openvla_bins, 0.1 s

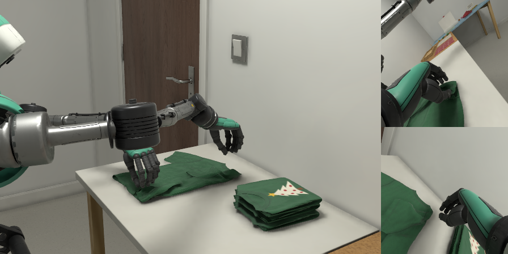R 113 69 1369, 23 89 40, 70 -44 56, 3, tips 15 38 124, 21 56 125, 4 56 125, -13 56 122, -27 58 110. L -145 162 1279, 21 98 -1, -56 13 82, 24, tips 15 -27 124, 21 -66 125, 4 -67 125, -13 -67 121, -27 -69 109. Base. Camera 593, 1 -95 -30

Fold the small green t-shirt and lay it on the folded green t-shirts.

128 128 128 128 128 128 8 128 128 128 128 128 128 128 128 128 128 128 128 128 128 128 128 126 127 133 124 131 64 128 128 128 128 128 128 128 128 128 128 128 128 128 128 128 128 128 128
